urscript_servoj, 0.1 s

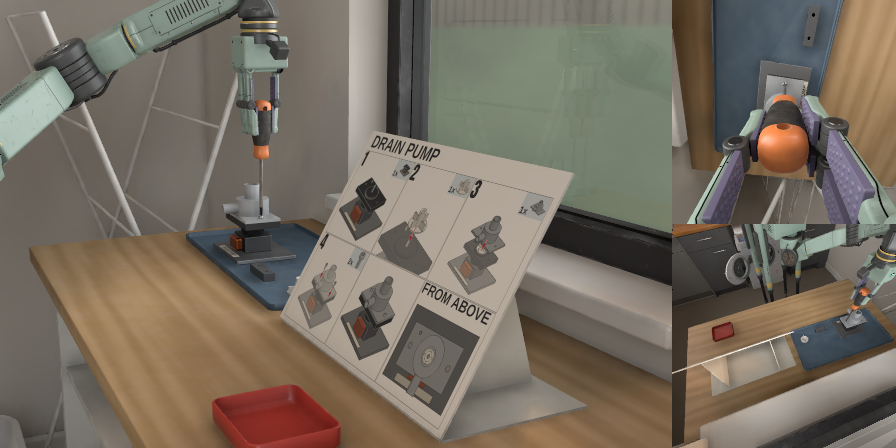R joints -41 112 69 75 72 114 51, 757 -7 250, 0 0 -100, -100 7 0, 31. Torso joints 619. Base. Camera -20 -1272 403, 58 78 -22, 80 -60 0
servoj([-0.7075, 1.9598, 1.2050, 1.3146, 1.2553, 1.9961, 0.8912])
rq_move(190)
set_torso([0.619])
set_base([0.000, 0.000, 0.0000])

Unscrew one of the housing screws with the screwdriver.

servoj([-0.7111, 1.9544, 1.1993, 1.3234, 1.2555, 1.9976, 1.3997])
rq_move(254)
set_torso([0.620])
